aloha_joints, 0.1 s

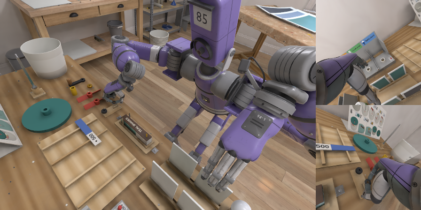R joints 128 69 -82 140 -116 114 -65, 432 -286 36, 1 0 -100, 60 -80 0, 6, tips 18 31 107, 18 60 108, 6 44 70, -10 40 62. L joints 155 55 -67 100 88 -106 44, 499 249 299, 0 0 -100, -100 0 0, 96, tips 15 12 123, 21 -106 124, 4 -106 125, -13 -107 122. Torso joints 251. Base. Camera 741 256 632, -54 -46 -71, -69 72 7
[2.713, 0.967, -1.175, 1.752, 1.536, -1.855, 0.765, 1.00, 0.015, 0.012, 0.123, 0.021, -0.106, 0.124, 0.004, -0.106, 0.125, -0.013, -0.107, 0.122, 2.239, 1.204, -1.437, 2.437, -2.030, 1.988, -1.131, 0.07, 0.018, 0.031, 0.107, 0.018, 0.060, 0.108, 0.006, 0.044, 0.070, -0.010, 0.040, 0.062, 0.251, 0.000, 0.000, 0.000]

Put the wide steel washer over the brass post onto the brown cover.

[2.713, 0.968, -1.177, 1.751, 1.535, -1.852, 0.763, 1.00, 0.015, 0.012, 0.123, 0.021, -0.106, 0.124, 0.004, -0.106, 0.125, -0.013, -0.107, 0.122, 2.427, 1.129, -1.506, 2.429, -1.911, 1.972, -1.172, 0.00, 0.018, 0.034, 0.105, 0.019, 0.056, 0.106, 0.006, 0.043, 0.068, -0.010, 0.040, 0.060, 0.251, 0.000, 0.000, 0.000]
